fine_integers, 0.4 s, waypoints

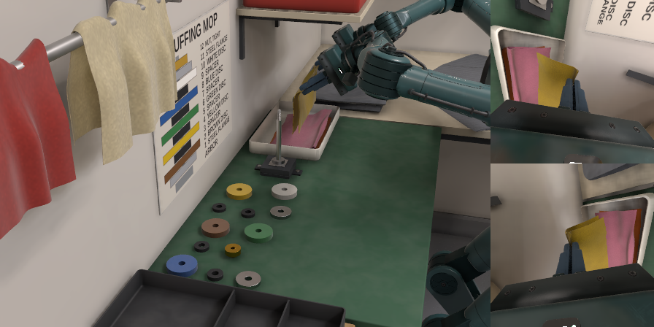R 565 -235 173, 83 0 -56, -56 0 -83, 3. L 564 -44 169, 82 0 -57, 57 -1 82, 2. Base. Camera 255 1420 700, 27 -85 -44, -95 -30 -1
56547,-23459,17300,-16377,16292,-8636,274,56421,-4391,16871,16503,16350,8673,209,0,0,0

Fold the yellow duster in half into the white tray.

61149,-23385,17134,-15986,15874,-9072,0,60989,-4457,16637,16115,15977,8928,26,3,-4,-1
